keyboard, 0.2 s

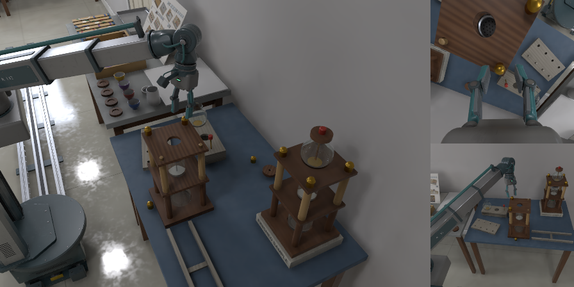R -108 672 908, -12 98 -17, -81 0 59, 44. Camera 1011, 0 67 75, 100 1 0

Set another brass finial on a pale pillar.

> a37 r7 w7 i2 e6 l3
